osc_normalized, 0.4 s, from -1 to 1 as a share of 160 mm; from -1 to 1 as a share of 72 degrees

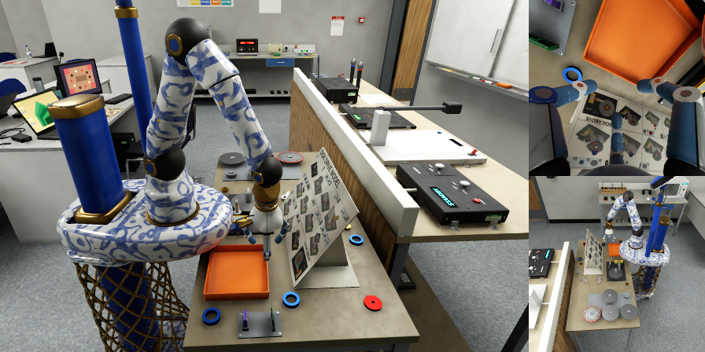R 355 -73 930, -2 12 -99, -19 98 12, 63, tips 0 -39 141, 34 20 141, -34 19 141. Base. Camera 450 -742 1512, -13 87 -47, 99 15 0

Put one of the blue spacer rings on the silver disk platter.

[0.000, 0.000, 0.000, 0.000, 0.000, 0.000, -0.85, 0.000, -0.242, 0.048, 0.198, 0.113, 0.047, -0.209, 0.124, 0.040, -0.001, 0.002, 0.000]
